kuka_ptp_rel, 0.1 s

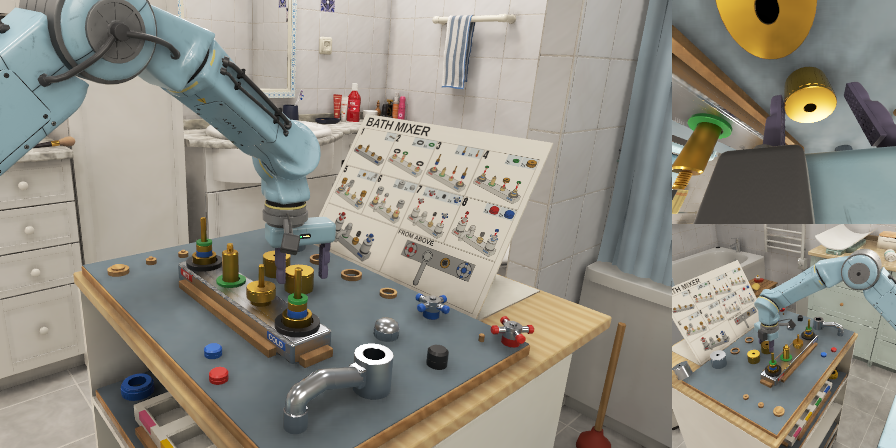R joints -3 44 8 82 -24 64 -75, 649 78 846, 0 0 -100, 94 -33 0, 60. Torso joints 421. Base. Camera 188 -541 1179, 64 70 -30, 75 -66 4

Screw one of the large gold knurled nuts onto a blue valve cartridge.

PTP_REL {A1 -0.06, A2 0.29, A3 -0.11, A4 -0.38, A5 -0.11, A6 0.42, A7 -0.01}
GRIP(19.7)
